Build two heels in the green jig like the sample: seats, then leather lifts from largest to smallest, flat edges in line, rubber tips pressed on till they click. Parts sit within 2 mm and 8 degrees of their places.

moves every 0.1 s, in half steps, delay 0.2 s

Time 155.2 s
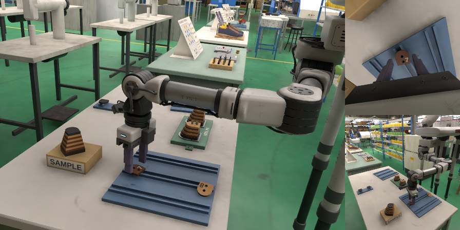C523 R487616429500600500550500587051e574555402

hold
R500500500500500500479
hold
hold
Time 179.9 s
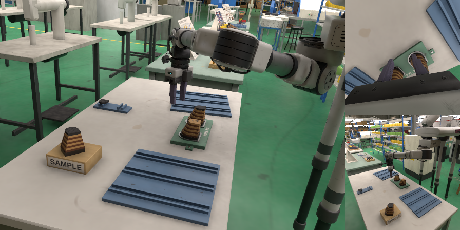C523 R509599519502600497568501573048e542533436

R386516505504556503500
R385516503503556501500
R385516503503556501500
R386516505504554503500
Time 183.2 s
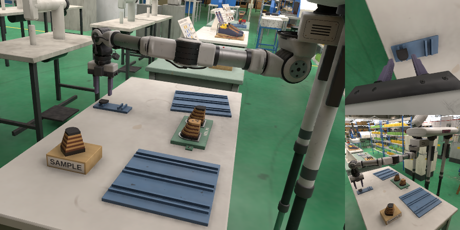C523 R440608550500600500597500476048e519549507

R501538502
R500534500
R500524500
R500512500
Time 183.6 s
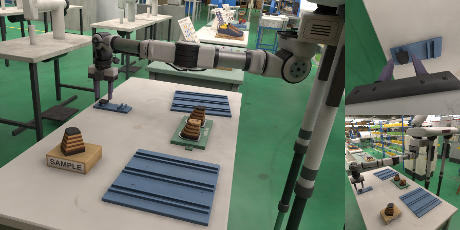C523 R440614550500600500597500477048e519553507

hold
hold
R500500500500500500478
hold
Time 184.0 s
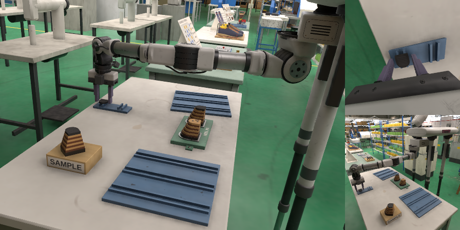C523 R440617550500600500597500477048e519554507

R500500500
hold
hold
hold
hold
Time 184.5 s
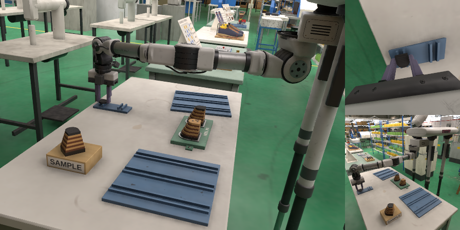C523 R440617550500600500597500477033e519554507

hold
R500488500
R502472499500502500490
R512452492500514500500
R527442482500528500500
R553450464500538500500
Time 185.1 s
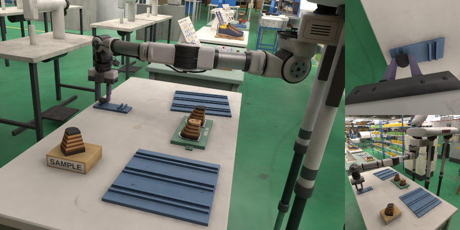C523 R440614550500600500597500477032e519552506

R577468449502542499500
R592484439502544499500
R596488437501544497500
R596488437499544498500
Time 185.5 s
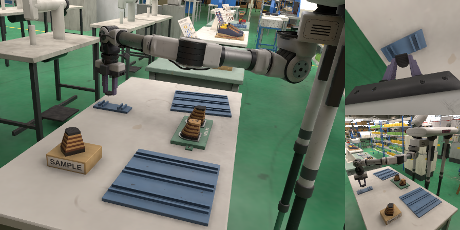C523 R452604542499600500587501451031e525545482

R594488438499544498500
R594488438499544498500
R594488438501544497500
R594488438501544497500
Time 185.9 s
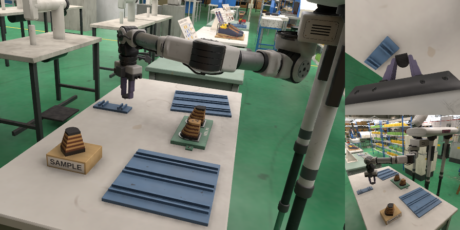C523 R469602531499600500571501429031e533543465

R594488438499544498500
R594488438499544498500
R594488438499544498500
R593488437502544499500
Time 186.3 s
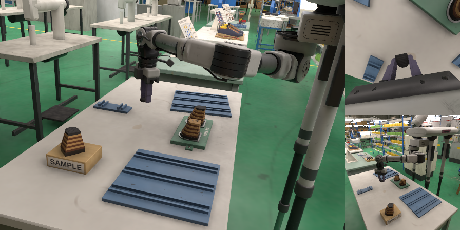C523 R488600518499600500546500411031e546541448

R593488437500544500500
R594488438499544498500
R594488438499544498500
R591490440501542497500
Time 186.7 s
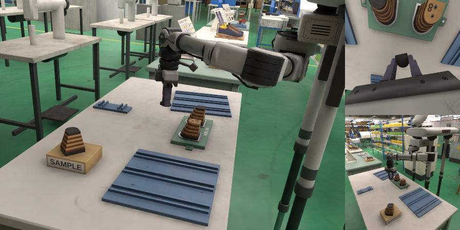C523 R507597505499600500516500401031e564541434

R585492443499540498500
R566502457499530498500
R544514471500520500500
R521520485502510499500
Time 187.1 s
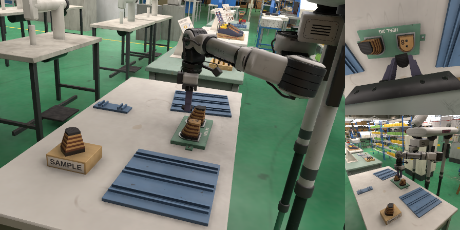C523 R525595493500600500486500401031e585543425

R508518494
R500512500
R498508501
hold
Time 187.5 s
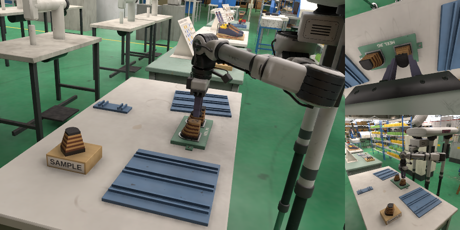C523 R531599489500600500477500403032e593547423

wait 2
R500500500
R499502498
R496506497
R496508497
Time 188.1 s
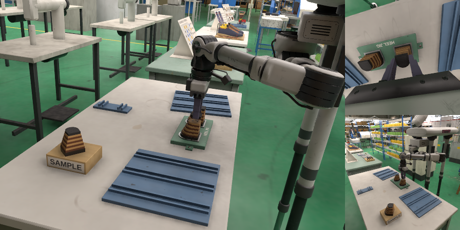C523 R531599489500600500477500403033e593547423

R499510498
R500512500
R501512502
R501512502
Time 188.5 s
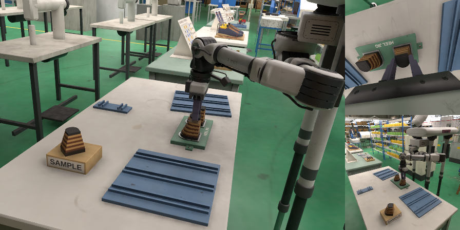C523 R531601488500600500477500403034e593548423

R501514502
R501518502
R500520500
R501520502
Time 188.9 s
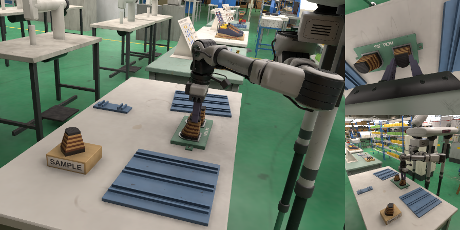C523 R531602488500600500477500403034e593548422

R501514502
R501510502
R500506500
R500500500
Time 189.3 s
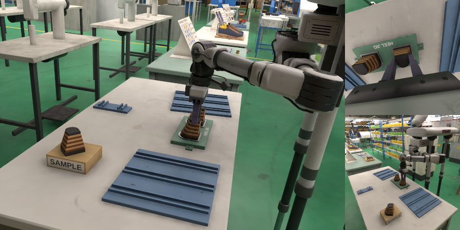C523 R531604488500600500477500403034e593549422

R501498502
R501496502
hold
hold
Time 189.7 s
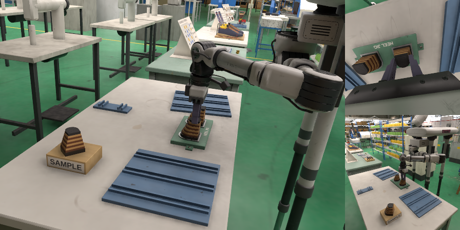C523 R531604489500600500477500403034e593549422

hold
R500500500
R500502500500500500510
hold
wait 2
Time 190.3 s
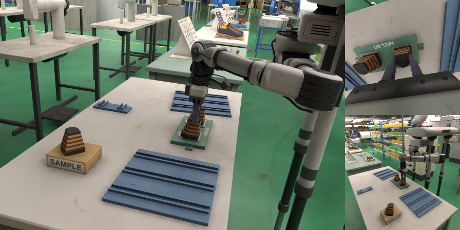C523 R531604489500600500477500403034e593549423

hold
hold
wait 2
R500492500
R500480500500500500536
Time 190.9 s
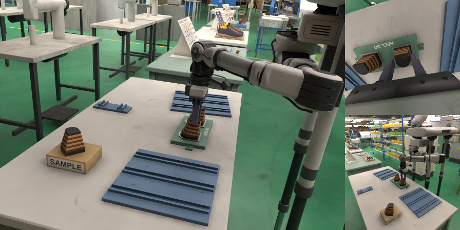C523 R531604489500600500477500403044e593549423

R499460498
R500442500
R500426500
R500418500
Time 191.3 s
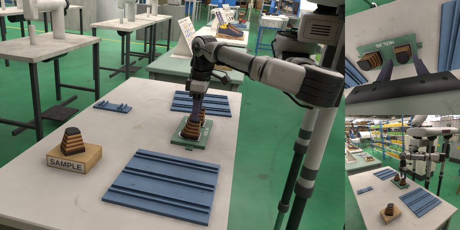C523 R531596488500600500477500403067e593545423

R500422500
R500432500
R500452500
R500470500
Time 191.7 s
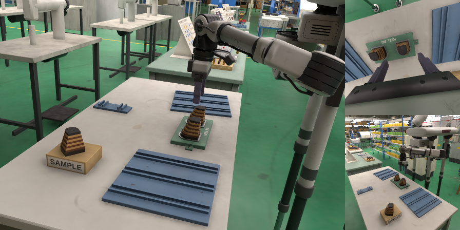C523 R531582489500600500477500403080e593539424

R500486500
hold
hold
hold
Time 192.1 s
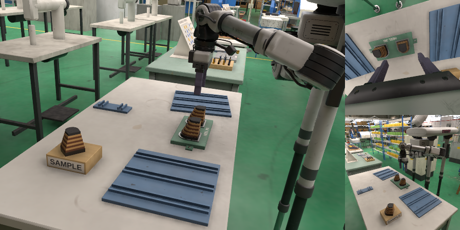C523 R531576489500600500477500403080e593536424

hold
hold
hold
hold
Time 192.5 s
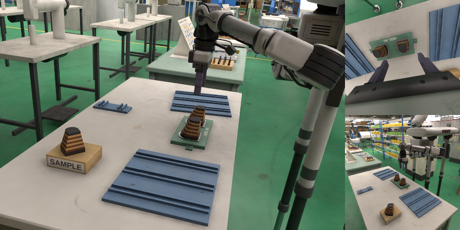C523 R531576489500600500477500403080e593536424

hold
hold
hold
hold
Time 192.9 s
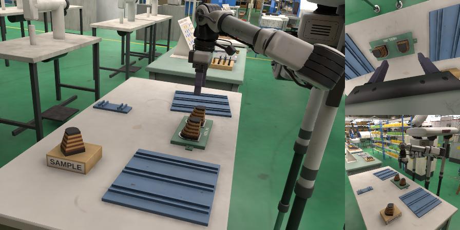C523 R531576489500600500477500403080e593536424

done
